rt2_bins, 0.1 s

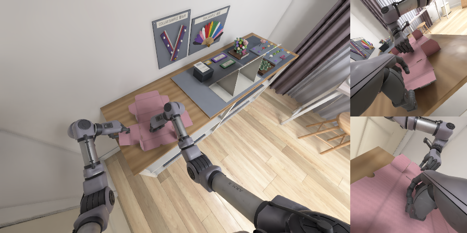R 544 8 781, 1 25 -97, -2 97 25, 0, tips 15 41 105, 21 51 107, 5 44 68, -12 41 60, -27 39 54. L 565 200 818, 2 -15 -99, -14 98 -15, 27, tips 15 -16 109, 23 -73 110, 5 -43 75, -11 -40 66, -27 -38 60. Base. Camera 223 -20 1490, 47 -15 -87, -32 -95 0

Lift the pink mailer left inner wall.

0 128 128 128 128 128 128 255 128 128 128 128 128 128 128 128 128 128 128 128 128 128 128 128 122 137 126 128 128 230 129 127 128 128 128 128 128 128 128 128 128 128 128 128 128 128 128 128
